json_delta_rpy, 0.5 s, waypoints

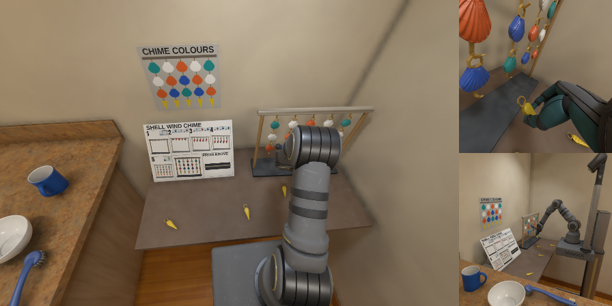R 499 -219 132, 39 -6 -92, -5 -100 5, 7, tips 13 26 105, 13 54 106, 6 37 58. Base. Head -7 49. Camera 17 149 819, 66 -8 -75, -12 -99 0

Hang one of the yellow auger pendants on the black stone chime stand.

{"arm": {"position": {"x": 49.7, "y": 28.2, "z": -4.1}, "rotation": {"roll": 0.4, "pitch": -16.0, "yaw": 0.0}, "grip": 0.00, "thumb": {"thumb_x": 0.9, "thumb_y": 4.9, "thumb_z": -1.6}, "index": {"index_x": 0.7, "index_y": -5.3, "index_z": -1.3}, "middle": {"middle_x": -0.1, "middle_y": 0.0, "middle_z": -0.1}}, "base": {"forward": -0.1, "left": 0.7, "turn_left": 0.0}}
